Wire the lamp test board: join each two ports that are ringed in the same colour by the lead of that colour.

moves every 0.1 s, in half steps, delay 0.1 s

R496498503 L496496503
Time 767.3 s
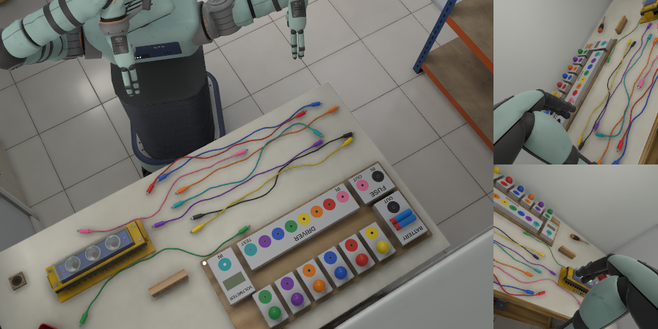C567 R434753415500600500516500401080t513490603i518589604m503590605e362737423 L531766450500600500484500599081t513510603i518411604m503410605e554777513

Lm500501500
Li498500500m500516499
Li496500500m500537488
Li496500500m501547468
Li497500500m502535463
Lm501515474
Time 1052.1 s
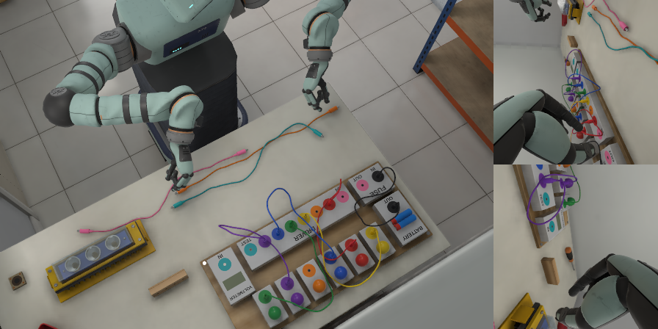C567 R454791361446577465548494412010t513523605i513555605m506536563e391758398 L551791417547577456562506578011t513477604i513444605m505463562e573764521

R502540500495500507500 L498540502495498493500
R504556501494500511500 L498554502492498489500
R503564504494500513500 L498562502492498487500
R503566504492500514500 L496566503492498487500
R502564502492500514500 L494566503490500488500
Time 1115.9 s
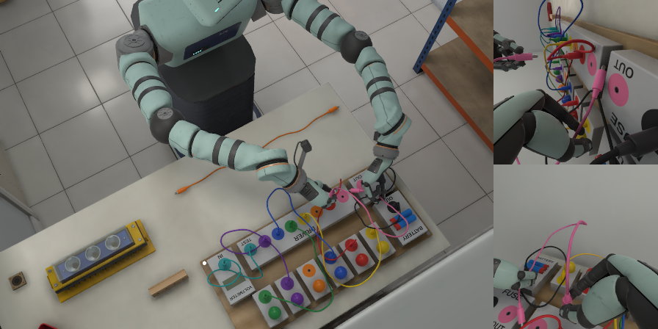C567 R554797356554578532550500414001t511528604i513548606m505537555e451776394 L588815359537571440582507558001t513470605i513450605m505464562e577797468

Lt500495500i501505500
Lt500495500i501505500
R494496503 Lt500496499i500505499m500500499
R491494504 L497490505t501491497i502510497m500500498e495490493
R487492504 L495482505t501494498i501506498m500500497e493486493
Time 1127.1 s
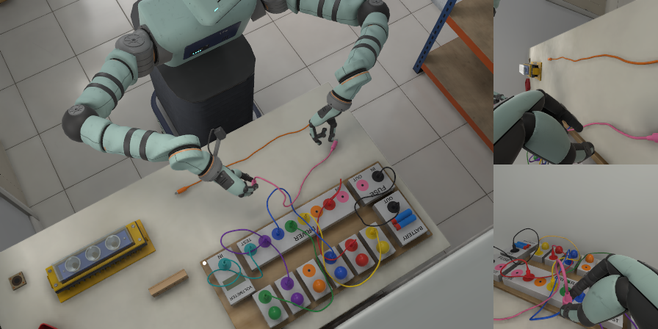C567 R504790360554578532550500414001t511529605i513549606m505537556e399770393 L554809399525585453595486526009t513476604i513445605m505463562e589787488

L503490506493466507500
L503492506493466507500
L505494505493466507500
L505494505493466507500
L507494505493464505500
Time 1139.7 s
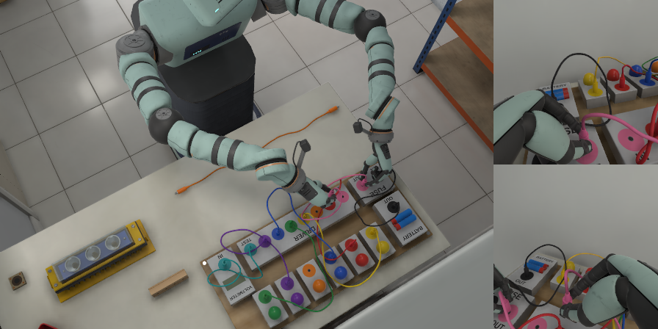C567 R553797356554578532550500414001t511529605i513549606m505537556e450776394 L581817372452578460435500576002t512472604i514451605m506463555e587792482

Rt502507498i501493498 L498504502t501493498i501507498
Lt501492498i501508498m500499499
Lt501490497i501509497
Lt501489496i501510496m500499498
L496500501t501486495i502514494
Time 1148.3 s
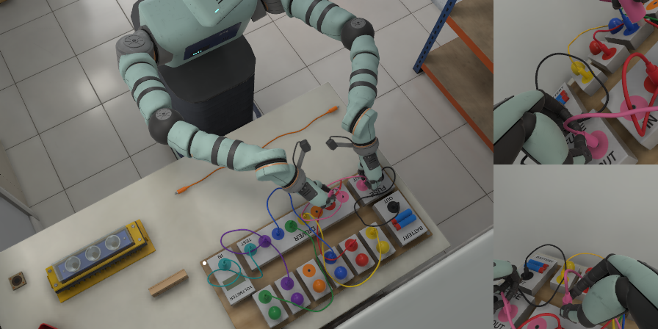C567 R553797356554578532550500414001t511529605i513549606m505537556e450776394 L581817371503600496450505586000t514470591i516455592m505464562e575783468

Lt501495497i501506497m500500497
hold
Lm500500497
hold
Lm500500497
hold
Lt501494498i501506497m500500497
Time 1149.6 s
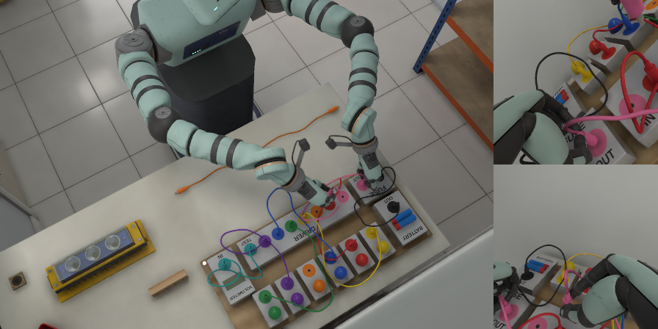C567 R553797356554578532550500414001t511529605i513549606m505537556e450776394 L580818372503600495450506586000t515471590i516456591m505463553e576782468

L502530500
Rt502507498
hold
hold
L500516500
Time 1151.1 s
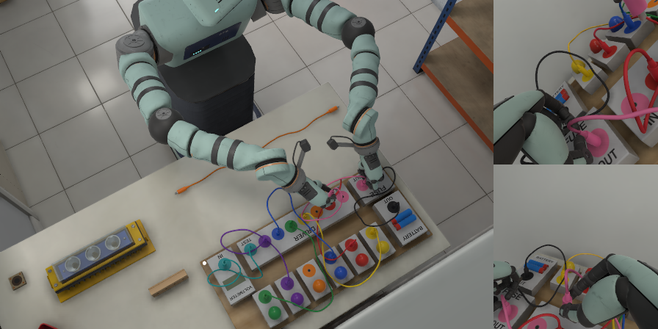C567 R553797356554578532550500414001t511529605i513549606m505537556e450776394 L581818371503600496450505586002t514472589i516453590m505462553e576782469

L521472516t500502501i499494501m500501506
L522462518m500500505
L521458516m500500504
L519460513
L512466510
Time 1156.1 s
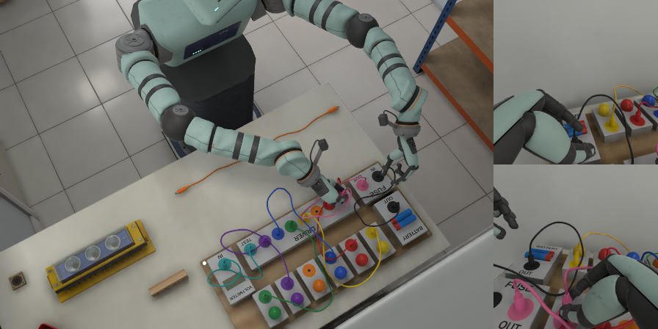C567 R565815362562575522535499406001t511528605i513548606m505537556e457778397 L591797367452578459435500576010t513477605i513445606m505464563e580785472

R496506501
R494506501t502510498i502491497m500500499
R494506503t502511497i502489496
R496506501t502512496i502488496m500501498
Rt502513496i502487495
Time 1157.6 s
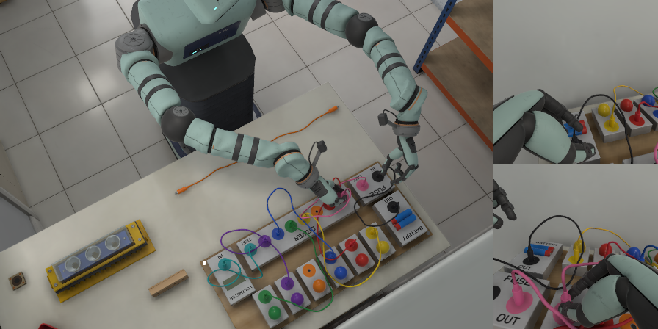C567 R564818363562575522535498406000t514529605i515547606m506538553e457780397 L591797367452578459435500576010t513477605i513445606m505464563e579785472

hold
hold
R498514500t501524490i503476488
R498516500t501526489i504474487
R496516501t501526488
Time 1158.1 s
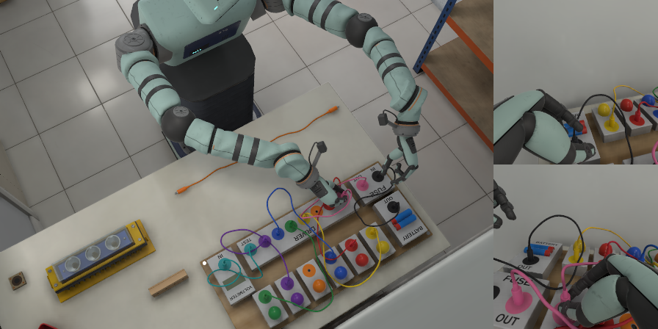C567 R564818362562575522535498406000t515530605i515547606m506538553e458780397 L591797367452578459435500576010t513477605i513445606m505464563e579785472

R498516500i504474486
R498516500
hold
R498514500
Rt499522490i504478488
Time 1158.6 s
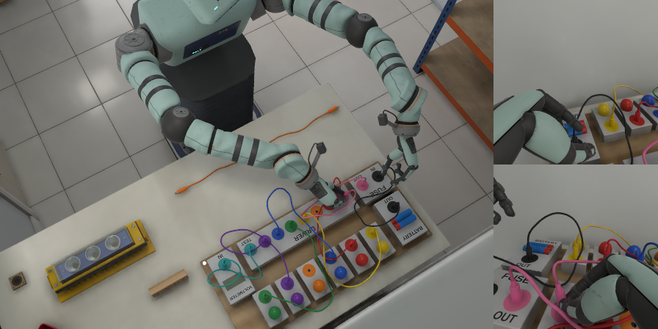C567 R564820362562575522535498406000t516535603i514543604m506538552e457780396 L591797367452578460435500576010t513477605i513445606m505464563e579785472

Rt499515494i503484492
Rt499511496i502488495m500500501
R496502503t498507497i501492496m500500502
R494496503t498498499i500501499m500500504
R496494503t497490501i499510500m500499507
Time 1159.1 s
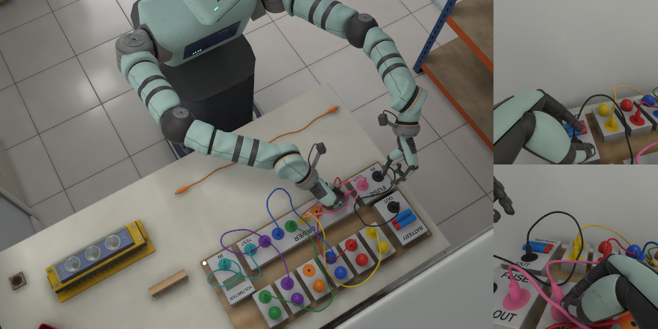C567 R564820362562576522535498406000t516535603i514543604m506538553e457780396 L591797367452578459435500576010t513477605i513445606m505464563e579785472

R496494503t498488502i499512501m500499505
Rt499489502
Rm499500504
Rt500498500m499500504
Rm499500505
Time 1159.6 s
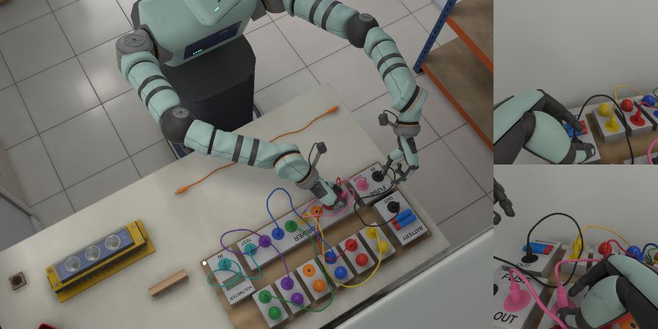C567 R564819362562576522535499406010t513523605i513555605m506536560e457780396 L591797367452578459435500576010t513477605i513445606m505464563e580785473

Rm500501504
R492494501
R486484499
R479474496
R472466493
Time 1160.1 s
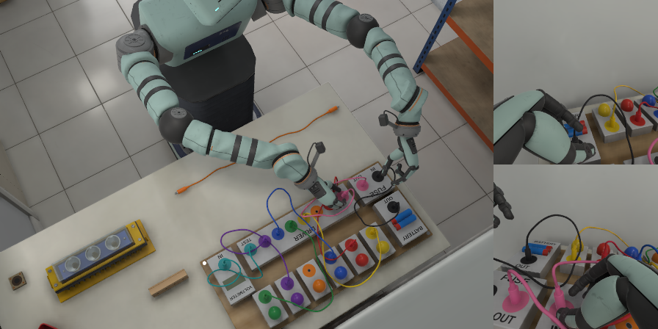C567 R563817362562576522535499406011t513523604i513555605m505537566e456779396 L592797367452578460435500576010t513477605i513445606m505464563e580785472

R466458494e479482494
R462450493m500498498e475474496
R465454496m500499498e479482496
R475462498
R488474500m500500498
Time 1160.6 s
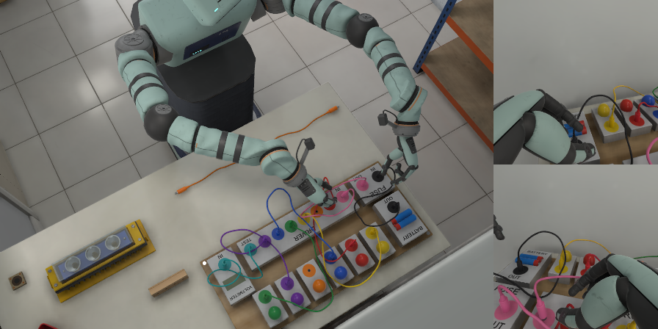C567 R555807360562575522535498406010t513523604i513555605m505537565e448772394 L591797367452578459436500576010t513477605i513445606m505464563e580785473

R494488501
Rm500500498
Rm500500499
hold
Rt499498501i499503501
Rt500490502i499512502
Rt499479501i499524501
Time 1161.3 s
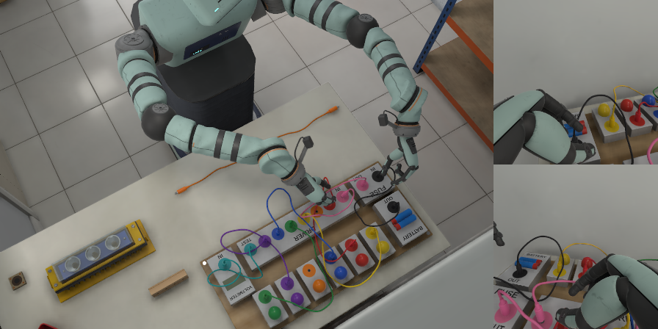C567 R554805359562575522535499406013t513521605i513557606m505537563e447771394 L591797367452578460435500576010t513477605i513445606m505464563e580785472

Rt500472499i500528498
Rt500476497i501521496
hold
hold
Ri500503499
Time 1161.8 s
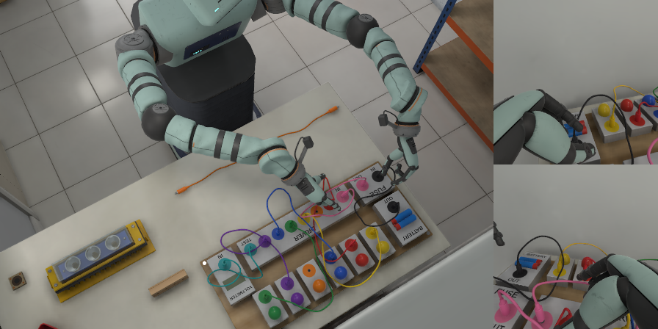C567 R554805359562575522535499406058t512491604i513586605m505537563e447771394 L591797367452578460435500576010t513477605i513445606m505464563e580785472

Rt501501500i500499500
R498498502496500503500t500506501i499493498
R500500502493498507500t500510499i499488491
R505502503486494513500t500512494i500490489
R509502502479490520500t500513487i501491488
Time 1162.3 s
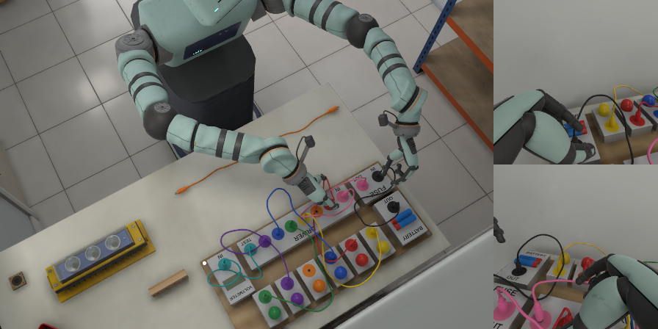C567 R555805359558579520537497407045t513498604i512574600m505537563e448771395 L591797367452578460435500576010t513477605i513445606m505464563e580785472

R511504502476488523500t500510488i501490493
R513504502474488523500t500510492i501490497
R513504504474490523500t501510497i501490499
R511506504474490523500t501511499i500495500
R511508504474488523500t501510500i500495500
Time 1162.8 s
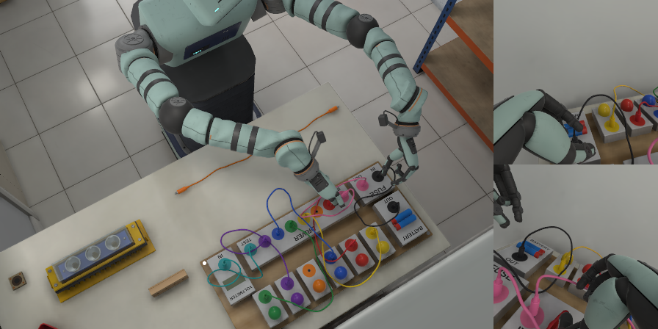C567 R558808359538592505549485414020t514515591i514560591m505537563e457771399 L591797367452578460435500576010t513477605i513445606m505464563e580785472

R513508504474488523500t500501500i500499500
R513510506474490523500t499494500
R514514508476490523500t500498500i500498500
R514516510481492518500t500503500
R515518514489496508500t501504500
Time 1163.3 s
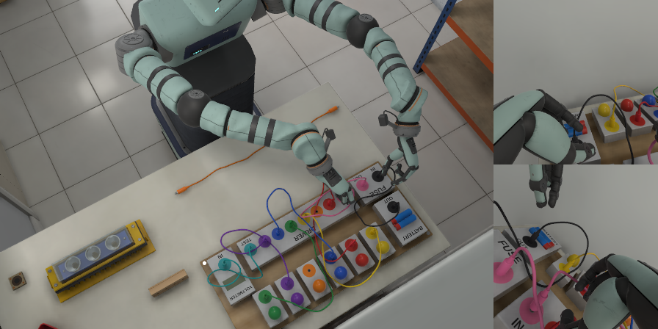C567 R562812359517598486562478424016t514518591i514557592m505537563e467774405 L591797367452578460435500576010t513477605i513445606m505464563e580785472

R513516516496498503500t501504500
R509512515t500501499i500497499m500500499
R506508513t500499500i500499500m501500500
R504502509t500499500m500500501
R501500508t500503499i500497499m500500499
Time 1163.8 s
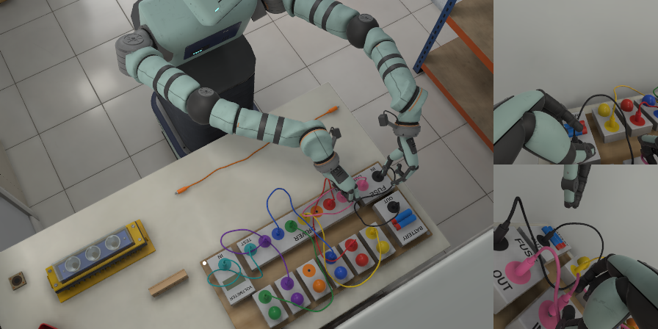C567 R566816362514597483563478426012t514521591i515555591m506537562e473778409 L591797367452578460435500576010t513477605i513445606m505464563e580785472

Rt501506498i501494498m500500497
Rt501507497i501493497
Rt501505499i501496499m500500497
Rt500502500i500499500m500500497
Rt500499501i500501501
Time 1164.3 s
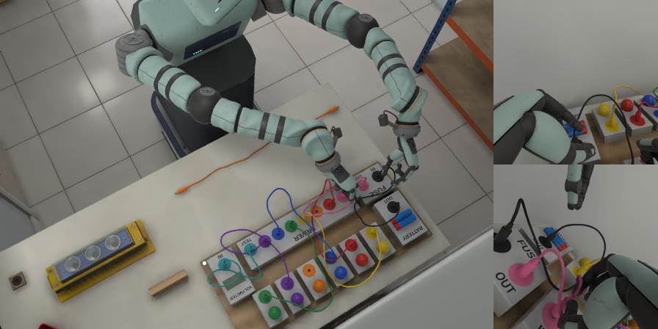C567 R567816362514597483563478426002t515528589i516549590m506537558e474778410 L591797367452578460435500576010t513477605i513445606m505464563e580785472

R492496503t500499501m500500497
Ri500500501m500500499
hold
Rm500500502
hold
Rm500500503
R494498503
R496498503i500501501m500500502
R496500503t500504501i500497501m500500503
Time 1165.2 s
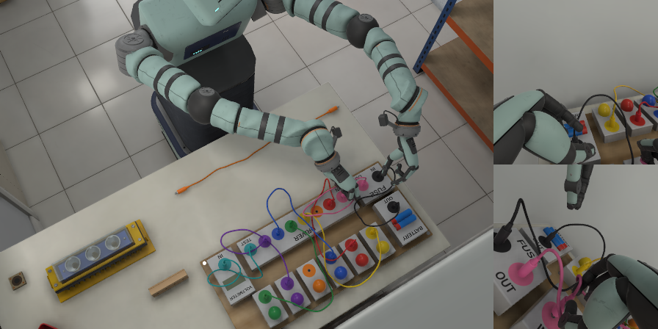C567 R567816362515597483563478426003t515527590i516549591m506536559e473778410 L591797367452578460435500576010t513477605i513445606m505464563e580785472

Rt500505501i500496501
Ri500495500
Rt500504500i500500499
Rt500501499i501497498
Rt500503498i501494497m500500498
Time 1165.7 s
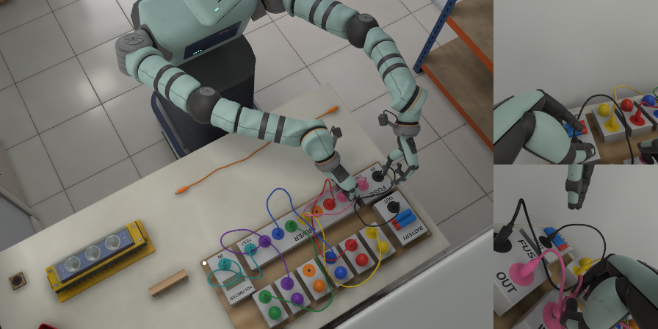C567 R567816363515597483563478426000t515531591i515548593m506536562e474778410 L591797367452578459435500576010t513477605i513445606m505464563e580785472

Rt500504498i501493497m500500497
hold
Rm500500497
hold
Rm500500497
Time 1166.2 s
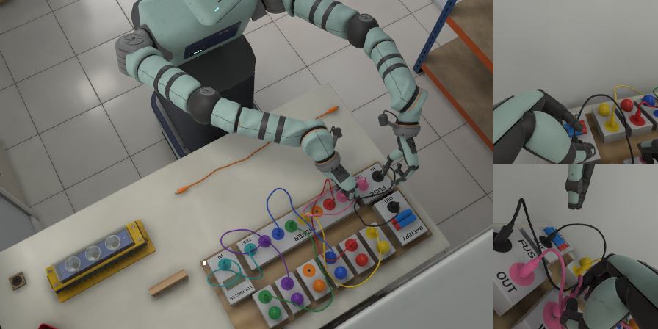C567 R567817363514597483563478426000t515531590i515547592m506536559e474778410 L591797367452578460435500576010t513477605i513445606m505464563e580785472

R494500501t501505497i502494496
R490504500t501506497i502493496m500500497
R488510500i501493496
R490518500m500500498
R493524497m500501498
R495528497
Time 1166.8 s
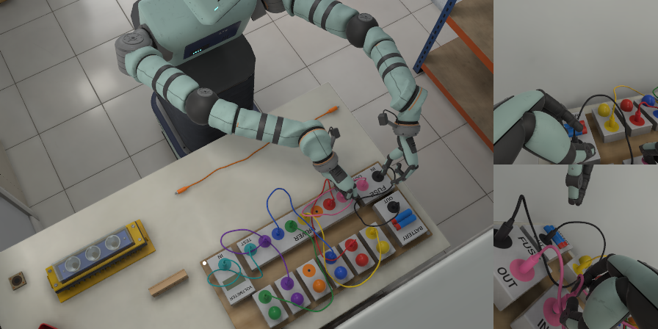C567 R566817363515597483563477426000t515531589i516547591m506537554e472778408 L591797367452578459435500576010t513477605i513445606m505464563e580785472

R498532498e507514503
hold
hold
hold
hold
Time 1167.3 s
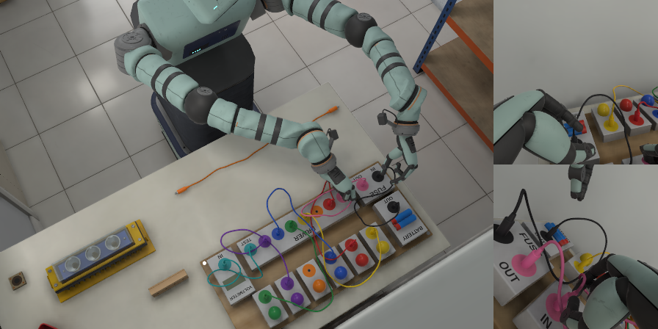C567 R565819362516597483563477426000t515532587i516548590m506537553e472778408 L591797367452578459435500576010t513477605i513445606m505464563e579785472

R500512500
R500504500
R500496500
R498492500i501493498
R498492502t500502500i501497499m500500502
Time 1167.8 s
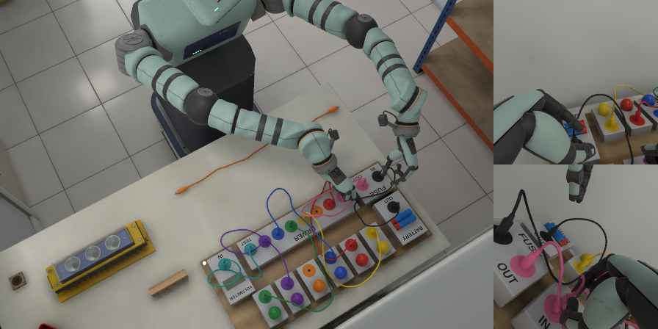C567 R565818362515598483563478426000t515531589i516546591m506537553e472778408 L591798367452578460435500576010t513477605i513445606m505464563e579785472

Rt499497501i499505500m500500505
R496494503t499493501i499509500m499500507
R494492503t499493501i498510500
R489490498t500495500i499508500m500500503
R484486493i499506500m500500502
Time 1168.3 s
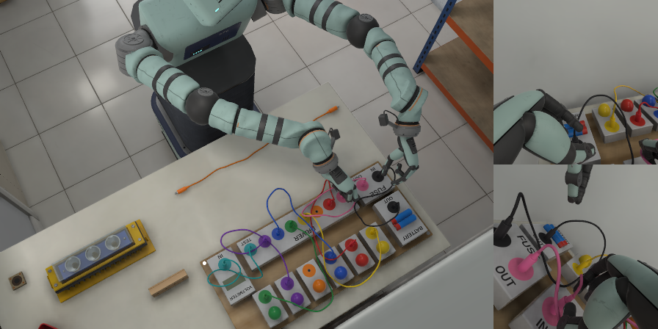C567 R565817362515597483563478426009t514524591i515554591m505537559e472777409 L591797367452578459435500576010t513477605i513445606m505464563e580785472

R477480488
R475472484m500499502
R473464485i500499500
R473458487i500497500
R477460488
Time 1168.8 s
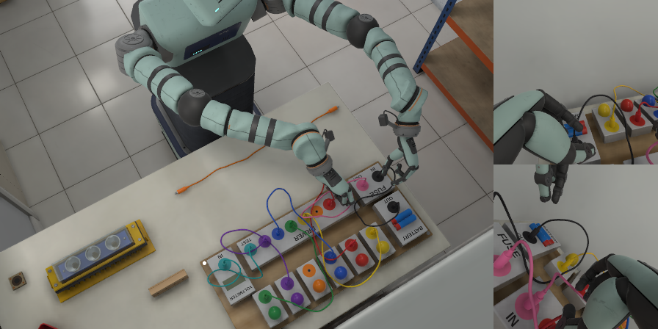C567 R561812358515597483563478426012t515523590i514559592m505536562e468774406 L591797367452578460435500576010t513477605i513445606m505464563e580785472

R482466491
R489480496i500499500
hold
hold
hold
hold
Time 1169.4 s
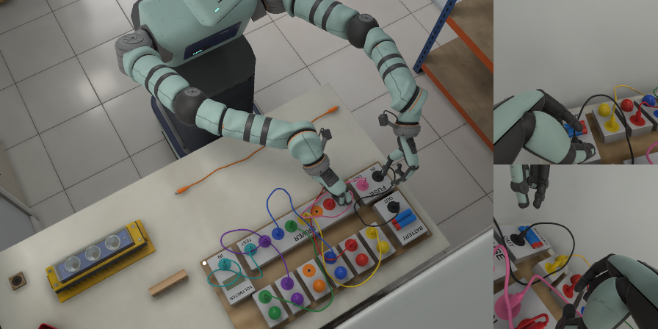C567 R558805355515597483563478426011t515523590i514556592m505536562e466771405 L591797367452578460435500576010t513477605i513445606m505464563e580785472

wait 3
Rt500500501i500501502
Rt500495507i498508508
Rt500483513i498520513
Rt500473512i499526510
Rt499474506i501521504
Ri501513499
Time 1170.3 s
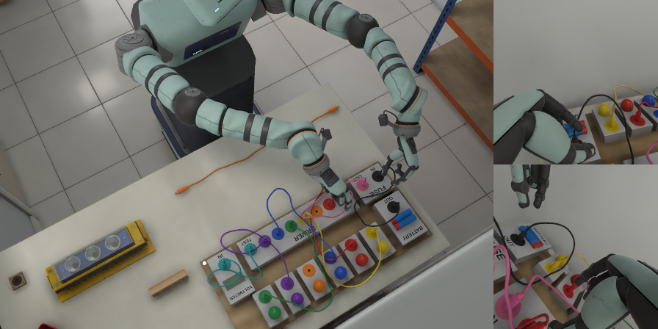C567 R558805355515597483563478426044t515502604i512581605m505536562e466771405 L591797367452578460435500576010t513477605i513445606m505464563e580785472

Rt498492499
Rt499497499
hold
hold
hold
hold
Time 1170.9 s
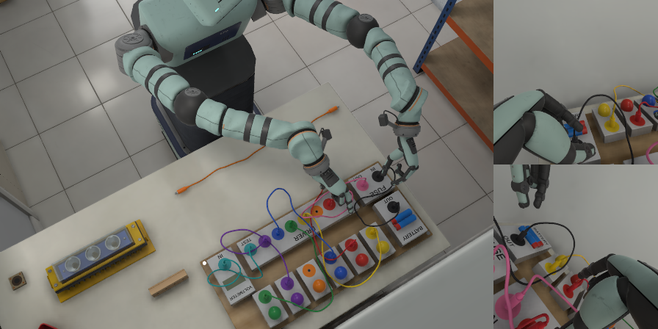C567 R558805355515597483563478426060t513490603i513589604m505536562e466771405 L591797367452578460435500576010t513477605i513445606m505464563e580785472

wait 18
R492486503498502502500t500509501i500490501 L495490505503500493500
R487474504497502507500t500515501i500485501 L491484508508500488500
R467462508494504513500t500515501i500485501 L485480519513500481500e491472498
R443456512491508518500t500512500i500487500 L479480530517502472500
R426462518489508520500t500513500i500487500e454452494 L473482542519502470500
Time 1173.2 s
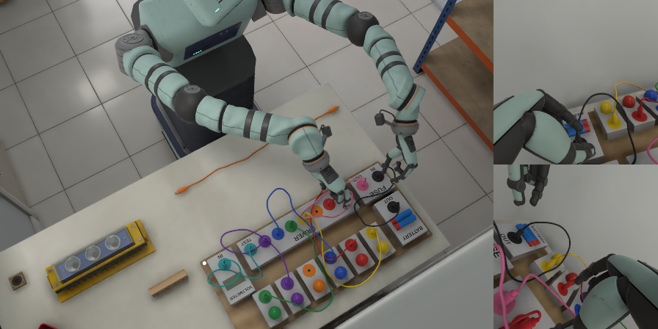C567 R555801356509598480563479425040t513503605i513575605m505536562e465768406 L591796369459584464435501576010t513477605i513445606m505464563e579781473

R414476518490508522500t500513500i500488500e446450494 L470488548521502470500
R406486517490508522500t500511500i500489500 L471492552521502470500
R404492518492508522500t500509500i500495500 L472496556521502470500
R402496518492508522500t500502500i500496500 L468498559523502469500
R402500518491508520500t500503500 L466500561523502471500
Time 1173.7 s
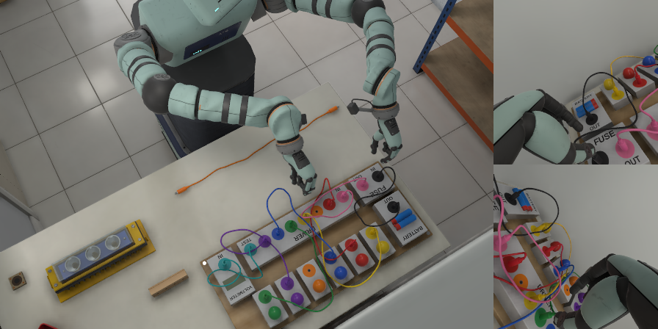C567 R532795360488595471561484423015t513520605i513558605m505536562e448753404 L585794382485597482438505578010t513477605i513445606m505464563e582773481

R400502518491508520500t500503499i500496499 L465502563521502472500
R400504518492508522500t500502500i500499500 L465504563521502472500
R400506518493508520500t500503499i500498499 L465506565523502469500
R400510518493508520500t500506499i500494499m500500498 L465508565523502469500
R400514518492508522500t500501500i500499500m500501500e446498496 L463510566523502471500
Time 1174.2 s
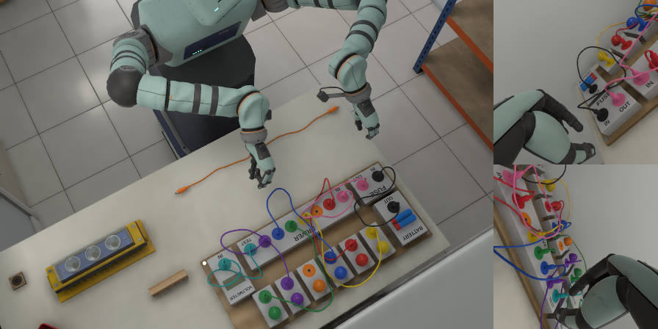C567 R504796364470588464559487420010t513523604i513555605m505536562e429746404 L577796400514599501441508580010t513477605i513445606m505464563e583766488

R404516518491508520500t500504499i500497499m500500499e447512487 L465512565523502471500
R406518517493508520500t500497501i500503501m500500501e449516487 L467516563523502471500
R408522517494508521500m500500501e451518489 L466520561523500471500
R411526516491508520500e459520489 L466524559523500469500
R417532515491508520500e466518492 L468530557523502469500
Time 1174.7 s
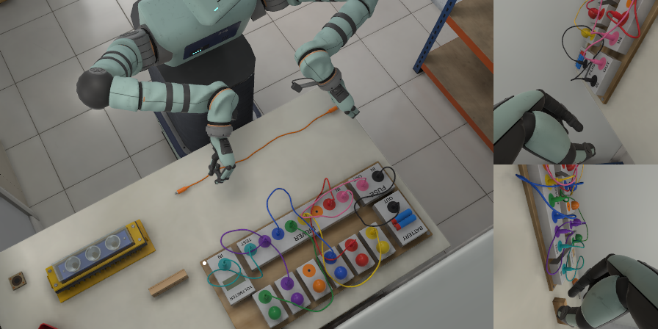C567 R477801369452578459556491417008t513524604i513554605m505536562e413747403 L569800418541589519444508583010t513477605i513445606m505464563e581759491

R425538514493508520500e475522488 L469536552523502471500
R437544514493508518500e487526484 L474544547521500472500
R453548511493506516500 L481552538520500474500
R467548506494506513500 L485556529516500479500
R483536505496504511500 L491542516512500486500
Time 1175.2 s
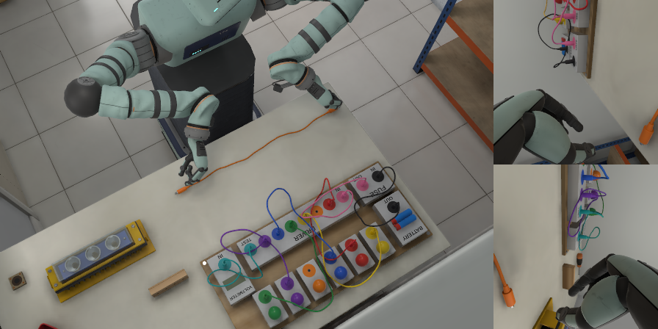C567 R458812372438566457552493415010t513523605i513555605m505537562e406752400 L563811432565568534448507585010t513477605i513445606m505464563e573753484

R493522505 L495526507507500493500
R499508504 L499510504
hold
hold
R500498502
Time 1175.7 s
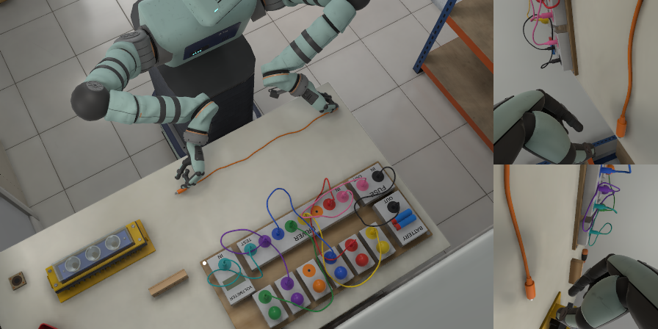C567 R456818372434562457551494414010t513523605i513555605m505537562e409753399 L562818434570561537448506585010t513477605i513445606m505464563e569753479

hold
hold
R500496502
R502496502 L500496502
R502496502
L500498502
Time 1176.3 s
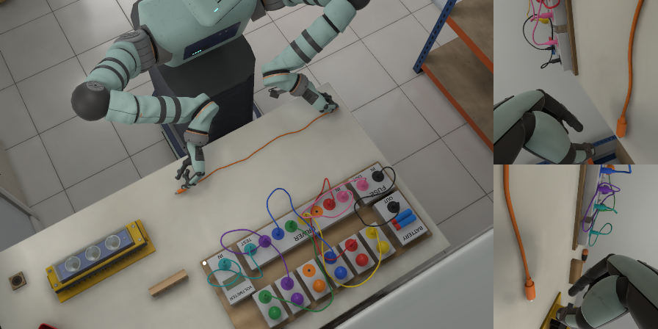C567 R456818372434562457551494414010t513523605i513555605m505537562e410753399 L562818434569561538448506585010t513477605i513445606m505464563e569753479

hold
hold
R500506502 L500506502
R498518502 L500518502500502500500
R498530502 L500530502500504500500
R498536502 L499538504500504500500
